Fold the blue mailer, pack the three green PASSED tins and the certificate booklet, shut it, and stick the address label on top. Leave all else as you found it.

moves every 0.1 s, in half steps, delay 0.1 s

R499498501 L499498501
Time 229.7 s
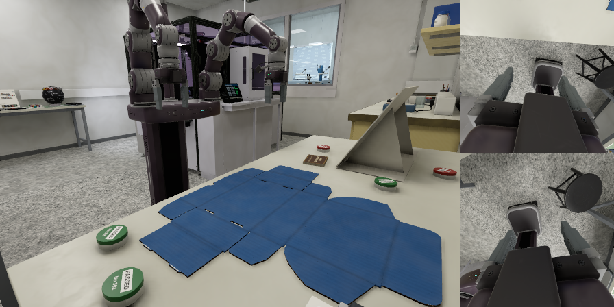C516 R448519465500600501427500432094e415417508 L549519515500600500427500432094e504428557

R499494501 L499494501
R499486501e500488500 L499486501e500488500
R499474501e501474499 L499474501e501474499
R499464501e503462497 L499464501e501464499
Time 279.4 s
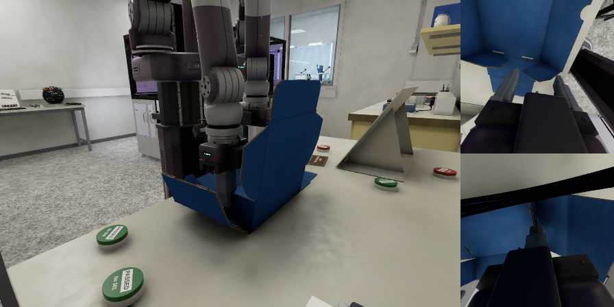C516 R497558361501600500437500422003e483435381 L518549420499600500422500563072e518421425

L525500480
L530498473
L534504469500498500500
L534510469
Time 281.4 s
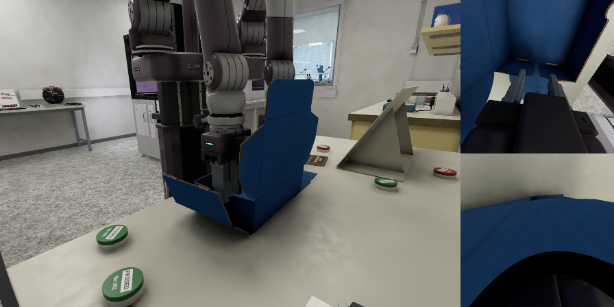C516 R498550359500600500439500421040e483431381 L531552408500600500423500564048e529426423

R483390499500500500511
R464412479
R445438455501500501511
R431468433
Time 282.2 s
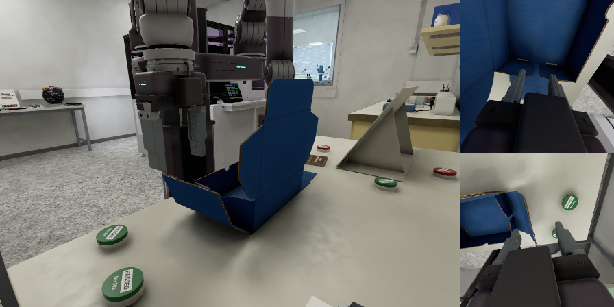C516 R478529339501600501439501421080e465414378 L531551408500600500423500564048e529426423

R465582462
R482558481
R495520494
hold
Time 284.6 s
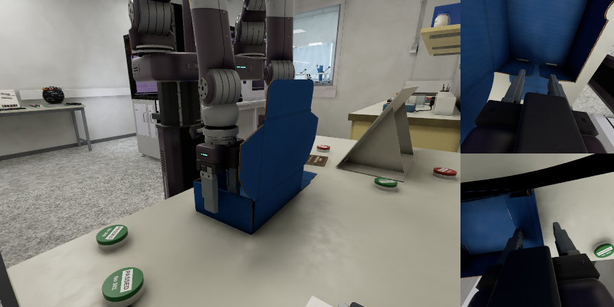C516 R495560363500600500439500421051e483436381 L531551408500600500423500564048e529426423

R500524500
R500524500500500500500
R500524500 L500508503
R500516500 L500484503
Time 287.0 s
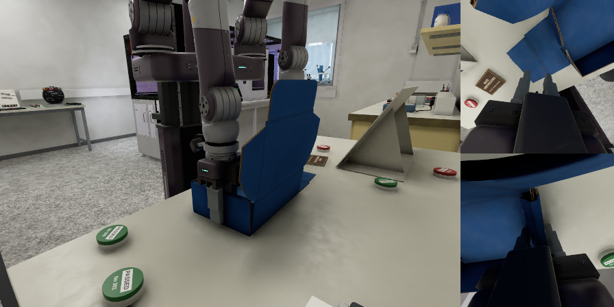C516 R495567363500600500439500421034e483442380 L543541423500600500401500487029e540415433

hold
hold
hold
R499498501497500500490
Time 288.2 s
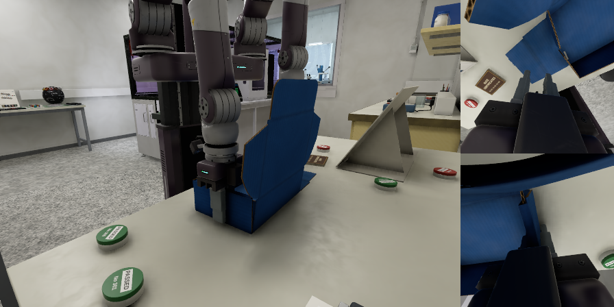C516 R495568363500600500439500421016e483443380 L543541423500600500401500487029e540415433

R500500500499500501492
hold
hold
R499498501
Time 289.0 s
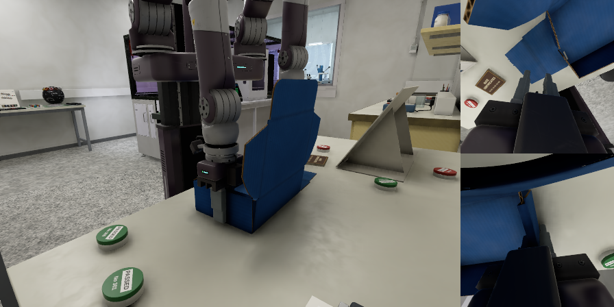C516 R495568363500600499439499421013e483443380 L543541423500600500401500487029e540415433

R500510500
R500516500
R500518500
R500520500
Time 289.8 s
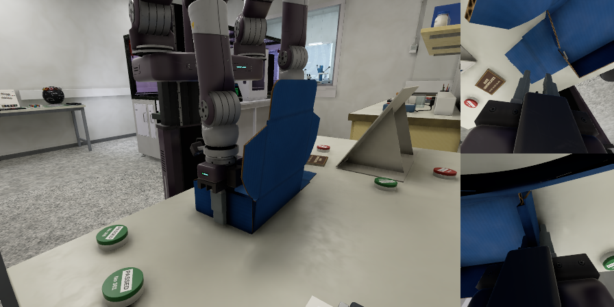C516 R495569363501600499439500421014e483445380 L543541423500600500401500487029e540415432

hold
hold
hold
R499506501
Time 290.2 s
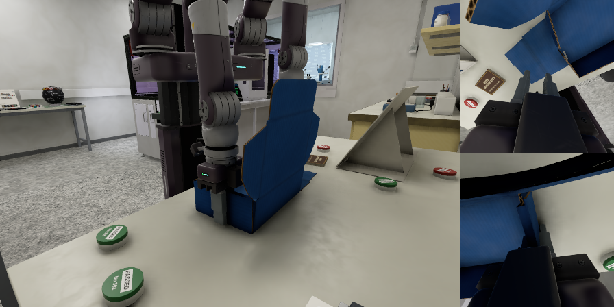C516 R495569363500600499439500421014e483445380 L542541423500600500401500487029e540415432

R499498501501500501513
R499492501
R497482503501500501500
R498450504
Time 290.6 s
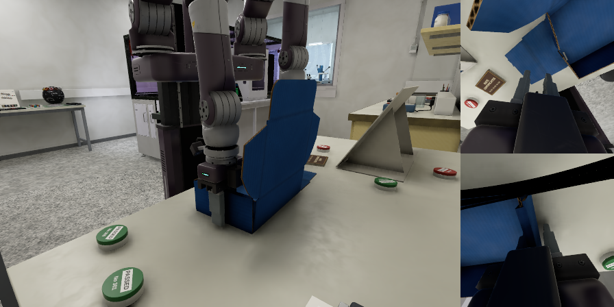C516 R495567362500600500439500421027e483443380 L543541423500600500401500487029e540415433

R498418504
R500404503
R500410503
R503444506501500501497
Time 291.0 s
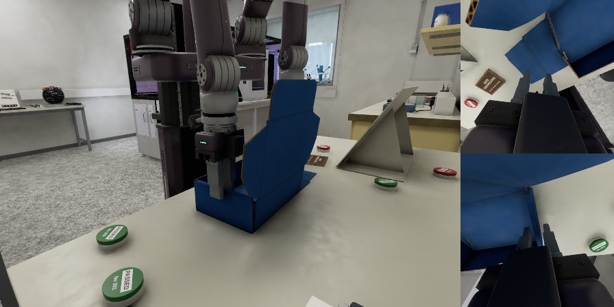C516 R495551363500600500439500421027e482430382 L543541423500600500401500487029e540415433

R504482507501500501474
R504506504
R501514501
R499514501
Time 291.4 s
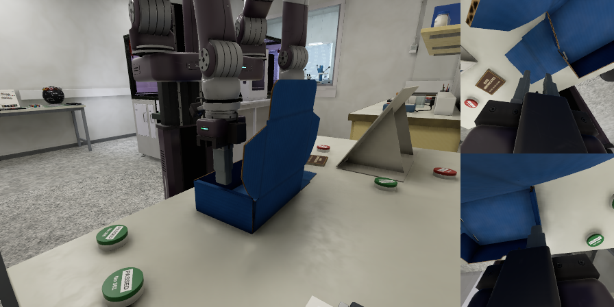C516 R496548363499600500439500421000e482425384 L543541423500600500401500487029e540415433

R499514501
R500514503
R500512503
R500518503
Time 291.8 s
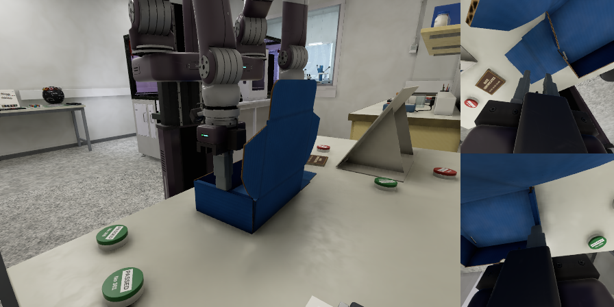C516 R496550363500600500439500421000e482427383 L542541423500600500401500487029e540415433

R500522503
hold
R499522501
hold
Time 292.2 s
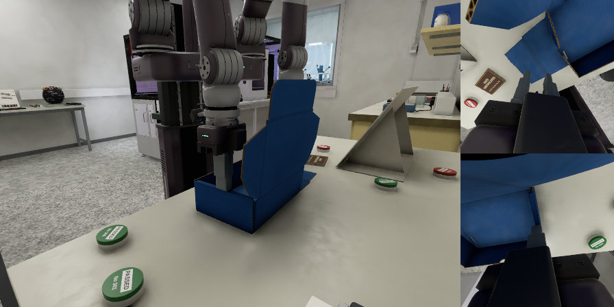C516 R496551363499600500439499421000e482428383 L542541423500600500401500487029e540415432

hold
R508484517 L515516516500478500493
R518454538 L528532534500456500486
R537458564 L533534545500450500500
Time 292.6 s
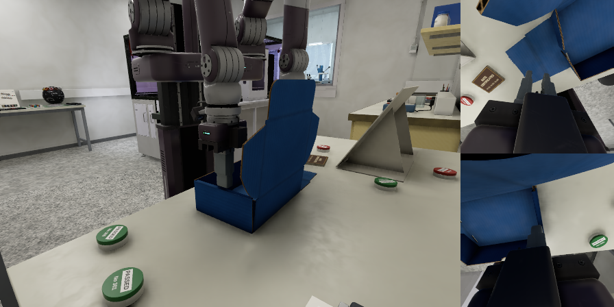C516 R497548365499600500439500421000e483427384 L545544425500600500403500476015e541416433

R548490589 L530534551500450500493
R547534584 L530536551500448500500
R538568565 L530536548500448500493
R522594536 L529536544500450500500
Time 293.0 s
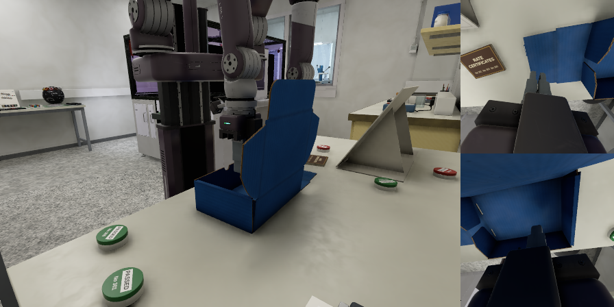C516 R506550382499600500439499421000e491424394 L552552435500600500419500441000e547424442

R508600515 L526534541499454499500
R500572506 L516522526500470497500
R498536504 L502506511
R499516501
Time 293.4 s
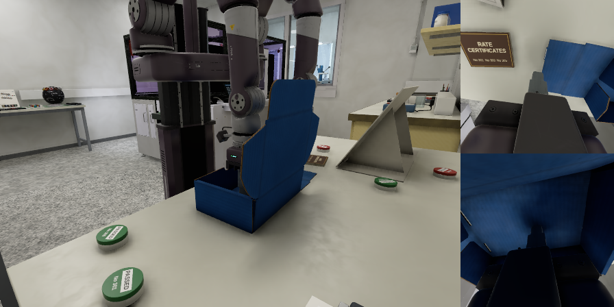C516 R508568385499600500439500421000e497441394 L557558442500600500439500421000e552431450

R497512503
R499510501
R499514501
hold
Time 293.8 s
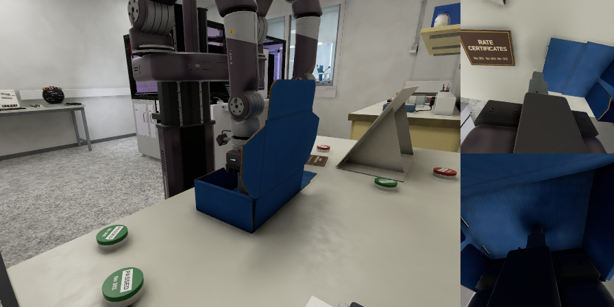C516 R508569385499600500439500421000e497443394 L557558442500600500439500421000e552431449

R499516501 L501500499
hold
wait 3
L500498497
L499498496
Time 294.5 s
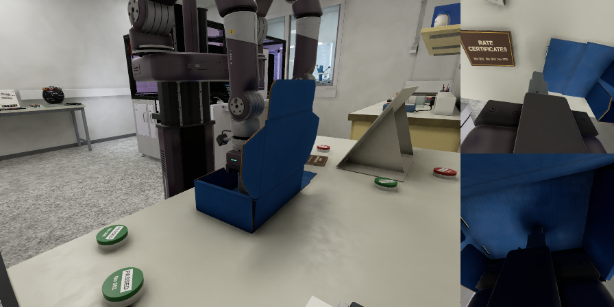C516 R508569385499600500439499421000e497443394 L557558442500600500438500421000e552431449

hold
hold
hold
L503534500
L504566499
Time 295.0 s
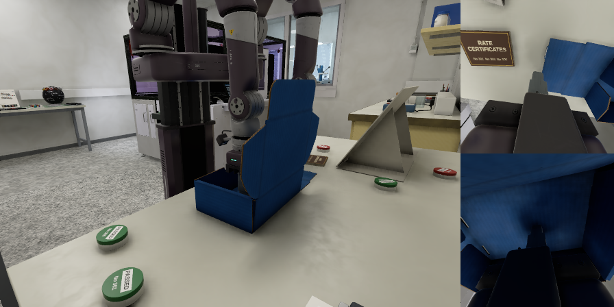C516 R508569385499600500439500421000e497443394 L557559442500600500438500421000e552434448

L500554497
L497526494499500501500
L495512494
L495506494
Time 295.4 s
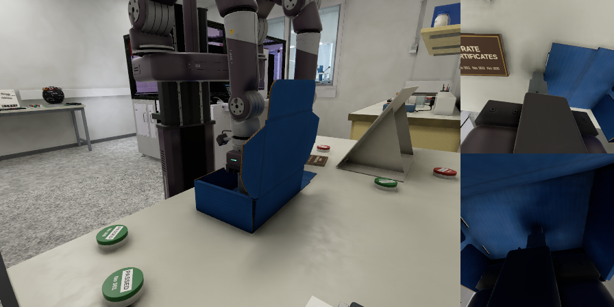C516 R508569385499600500439500421000e497443394 L557568441500600500438500421000e552442449

L495504491
L495500491
L496494493
L496486493
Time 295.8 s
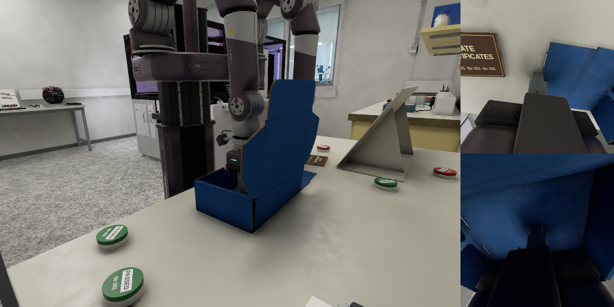C516 R508569385499600500439499421000e497443394 L556569440500600500439500421000e551443448

L496478493
L495474491
L495468491
L493466490
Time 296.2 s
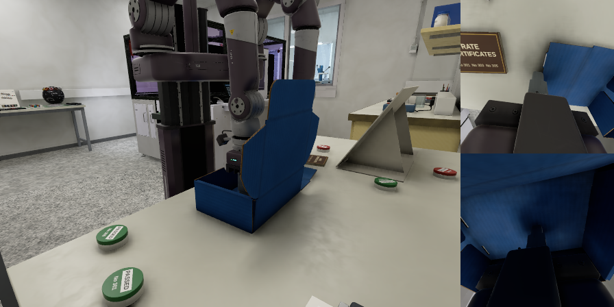C516 R508569385499600500439499421000e497443394 L556565440500600500439500421000e551439447

L492468488
L489472485
L488472481
L484470477
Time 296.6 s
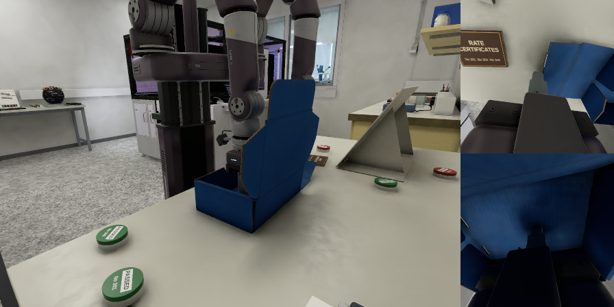C516 R508569385499600500439499421000e497443394 L555559439500600500439500421000e550432446

L479470471
L476476468
L473484462
L469492458
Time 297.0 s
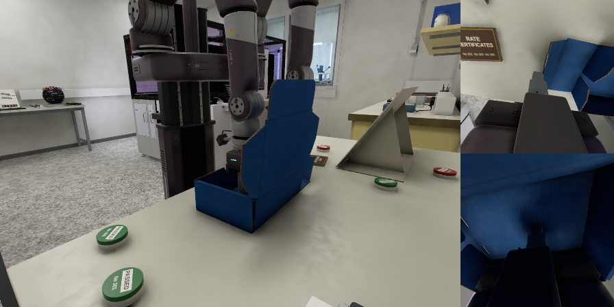C516 R508569385499600500439499421000e497443394 L551553434500600500439500421000e547426442

L467500455
L471504459500502500514
L491480481
L510458505500500500525
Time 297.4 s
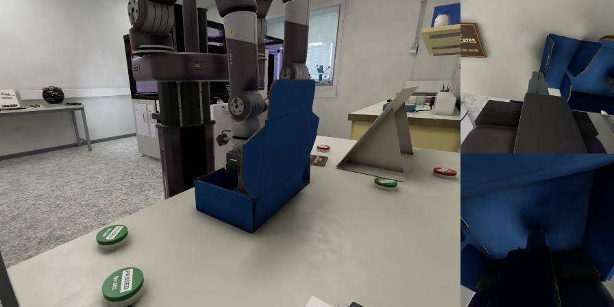C516 R508569385499600500439500421000e497443394 L544552425500600500438500421013e541425434

L519460518
L522476524500500500524
L520486525
L519492523
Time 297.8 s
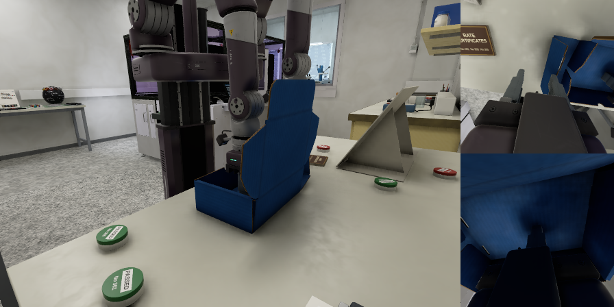C516 R508569385499600500439499421000e497443394 L547545429500600500438500421061e544418437

L511496515
hold
hold
hold
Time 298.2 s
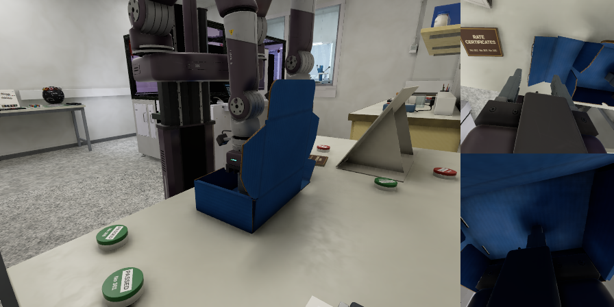C516 R508569385499600500439500421000e497443394 L550544432500600500438500421062e546417440

L500500500
hold
L500520500500500500506
L499554499500498500500
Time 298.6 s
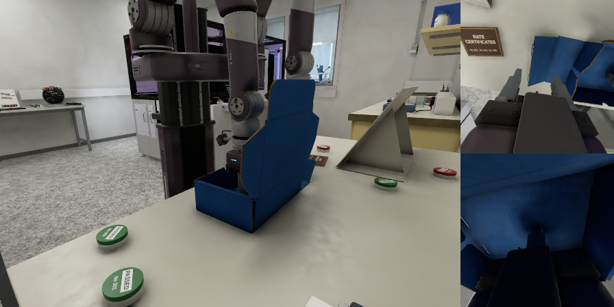C516 R508569385499600500439500421000e497443394 L550544432500600500438500421062e546417440

L499578499500498500505
L501588501
L495566494
L483524478
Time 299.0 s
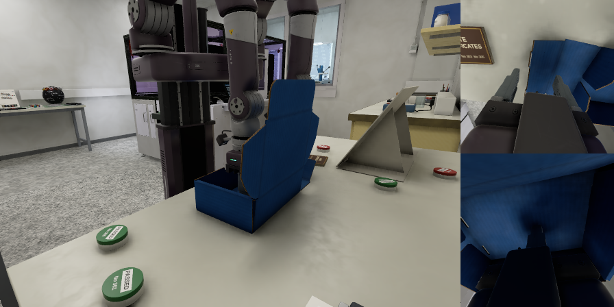C516 R508569385499600500439500421000e497443394 L550561432500600501439501421070e547432438

L477490472497500500489
L483474475
L487470480500500500475
L487474480
